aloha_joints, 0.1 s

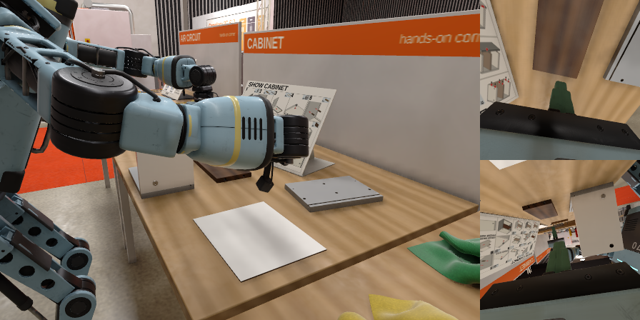R joints 68 68 -53 74 147 -82 81, 480 -372 925, 3 94 -35, -100 3 0, 0. L joints 103 10 -89 72 79 -85 -30, 554 25 852, 0 0 -100, -100 3 0, 0. Torso joints 426. Base. Camera 149 -986 1139, 45 83 -33, 88 -48 1
[1.791, 0.175, -1.555, 1.249, 1.383, -1.488, -0.525, 0.00, 1.182, 1.180, -0.923, 1.295, 2.565, -1.436, 1.406, 0.00, 0.426, 0.000, 0.000, 0.000]

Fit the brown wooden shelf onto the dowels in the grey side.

[1.791, 0.169, -1.556, 1.244, 1.382, -1.489, -0.523, 0.00, 1.181, 1.178, -0.923, 1.287, 2.567, -1.441, 1.401, 0.00, 0.426, 0.000, -0.005, 0.000]
